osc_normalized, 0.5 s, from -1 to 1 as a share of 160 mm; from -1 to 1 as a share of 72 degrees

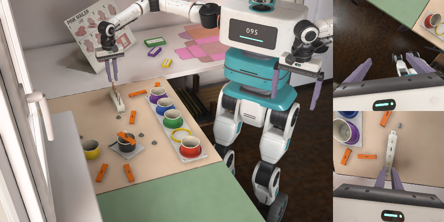R 332 -613 111, 0 0 -100, 80 -61 0, 19. L 358 257 298, 0 0 -100, 0 -100 0, 128. Base. Camera 1559 535 1079, -67 -46 -58, -55 84 -3

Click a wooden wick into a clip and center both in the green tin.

[-0.001, -0.006, -0.014, 0.000, 0.000, 0.000, 0.71, 0.000, 0.000, 0.000, 0.000, 0.000, 0.000, -1.00, 0.000, 0.000, 0.000]
